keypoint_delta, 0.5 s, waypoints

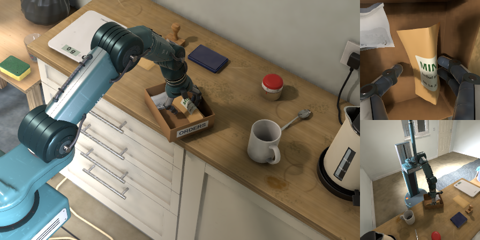R 78 1191 1080, 24 96 12, 86 -27 43, 49, tips 0 -32 122, 10 31 123, -10 31 124. Camera 2067, 4 76 65, 100 -5 0

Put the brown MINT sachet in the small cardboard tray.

R491440496492500496500501500t500498501i500500500m500500500
